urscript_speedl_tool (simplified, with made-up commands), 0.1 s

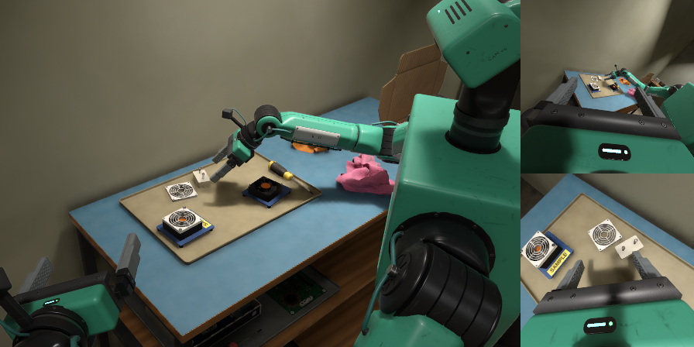R -87 764 1224, -67 75 -2, -2 0 100, 93. L -194 438 479, -4 7 100, 94 -33 6, 110. Base. Camera 853, 3 53 84, 100 -5 0

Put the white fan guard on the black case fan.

right: speedl(in_tool([0.110, 0.023, 0.099, 0.48, 0.01, -0.52]), a=5)
right: rq_move(39)
left: speedl(in_tool([0.000, 0.000, 0.000, 0.00, 0.00, 0.00]), a=5)
left: rq_move(0)
set_base([0.000, 0.000, 0.00])
